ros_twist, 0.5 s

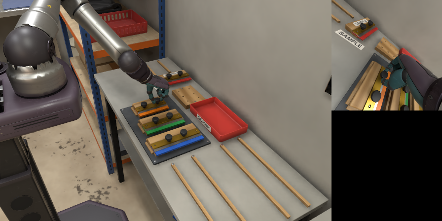R 467 100 904, 0 0 -100, 100 0 0, 11, tips 14 28 124, 16 62 125, 7 45 69, -10 42 62, -21 41 56. Base. Camera 76 -731 1552, 36 71 -61, 89 -46 0

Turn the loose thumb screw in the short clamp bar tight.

twist: {linear: {x: 0.000, y: 0.000, z: 0.000}, angular: {x: 0.00, y: 0.00, z: 0.00}}
gripper: {position: 0.014}
thumb: {thumb_x: -0.031, thumb_y: -0.015, thumb_z: 0.004}
index: {index_x: 0.024, index_y: 0.013, index_z: 0.004}
middle: {middle_x: 0.000, middle_y: 0.000, middle_z: 0.000}
ring: {ring_x: 0.000, ring_y: 0.000, ring_z: 0.000}
little: {little_x: 0.000, little_y: 0.000, little_z: 0.000}
cmd_vel: {linear: {x: 0.000, y: 0.000}, angular: {z: 0.000}}
